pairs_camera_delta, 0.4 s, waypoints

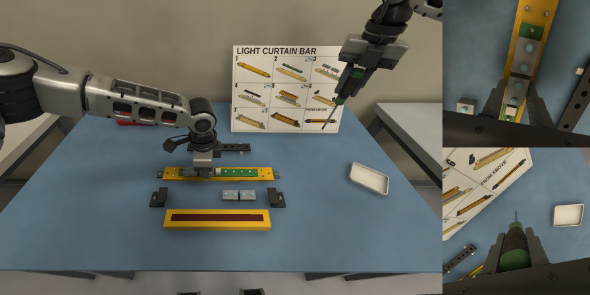R 341 -157 461, 0 66 75, 89 34 -29, 29. L -45 68 524, 0 66 75, 0 -75 66, 33. Base. Head -2 49. Camera 470, 0 -66 -75

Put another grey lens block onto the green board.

R: position x=+0 y=+0 z=+0 grip=-10 | L: position x=+0 y=-1 z=-3 rotation rx=-0.1 ry=+0.0 rz=+0.0 grip=+14 | base forward=+0 left=+0 turn_left=+0.0
